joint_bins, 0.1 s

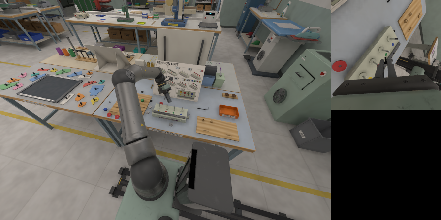R joints 52 62 -45 75 9 83 37, 75 -528 115, -51 40 -76, -60 47 65, 9. Torso joints 509. Base. Camera -49 75 736, 16 -62 -77, -97 -25 0

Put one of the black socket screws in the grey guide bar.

126 127 131 128 124 131 119 14 128 128 128 128
